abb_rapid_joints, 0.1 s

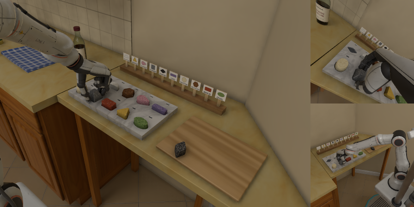R joints -35 12 112 -53 38 61, 588 288 47, 1 1 -100, 100 -6 1, 47, tips 21 31 177, 34 100 179, 9 100 178, -14 60 81, -31 58 73. Torso joints 484. Base. Camera 56 -392 604, 67 46 -58, 59 -81 4
MoveAbsJ [-34.7,11.9,111.8,-52.9,37.6,61.2], vmax, fine, tool0;
g_MoveTo 47.4;
Set_thumb [20.7,31.4,176.7];
Set_index [34.0,100.0,178.7];
Set_middle [9.1,100.1,177.6];
Set_ring [-14.2,59.9,80.6];
Set_little [-31.3,58.5,73.2];
Set_torso [484.0];
Set_base [0.0,0.0,0.0];

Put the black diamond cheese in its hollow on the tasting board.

MoveAbsJ [-34.7,11.7,111.8,-52.9,37.7,61.0], vmax, fine, tool0;
g_MoveTo 50.5;
Set_thumb [21.7,30.0,176.7];
Set_index [34.0,102.7,178.7];
Set_middle [9.1,102.1,177.7];
Set_ring [-14.2,57.7,87.7];
Set_little [-30.3,56.0,79.1];
Set_base [-0.1,0.1,0.0];
